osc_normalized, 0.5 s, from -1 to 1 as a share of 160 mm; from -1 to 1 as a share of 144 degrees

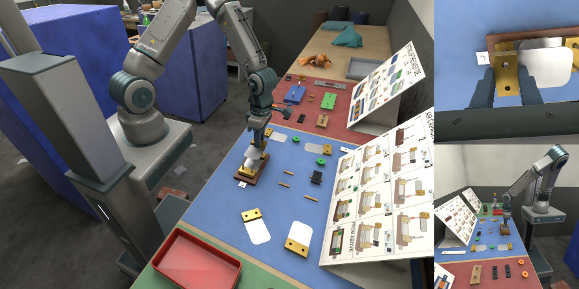R 209 -379 87, -4 -5 -100, -100 6 4, 28. Base. Camera -371 -514 588, 67 35 -66, 43 -90 -5

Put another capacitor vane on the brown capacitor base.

[-0.006, -0.010, -0.077, 0.011, -0.015, 0.000, 0.74, 0.000, 0.000, 0.000]
